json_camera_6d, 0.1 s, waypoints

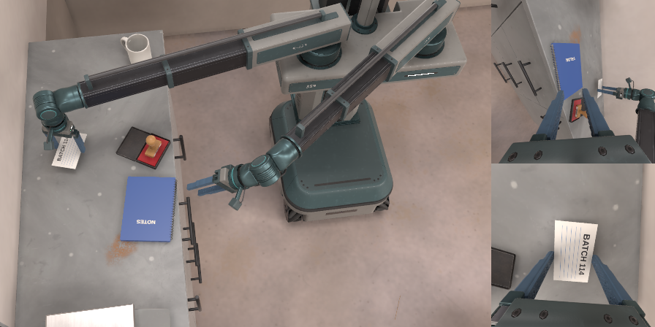R -555 -52 1756, -2 45 89, -99 -15 6, 76. L -140 74 1594, -80 23 55, -60 -39 -70, 36. Camera 1591, 2 -46 -89
{"right": {"position": [-0.555, -0.052, 1.756], "rotation": [-0.160, 0.878, -0.451, -0.987, -0.150, 0.059], "gripper": 0.076}, "left": {"position": [-0.140, 0.074, 1.594], "rotation": [-0.050, 0.893, -0.448, -0.598, -0.386, -0.702], "gripper": 0.036}}

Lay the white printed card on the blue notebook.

{"right": {"position": [-0.545, -0.046, 1.753], "rotation": [-0.161, 0.878, -0.450, -0.987, -0.149, 0.061], "gripper": 0.074}, "left": {"position": [-0.140, 0.074, 1.594], "rotation": [-0.051, 0.893, -0.448, -0.601, -0.385, -0.701], "gripper": 0.036}}
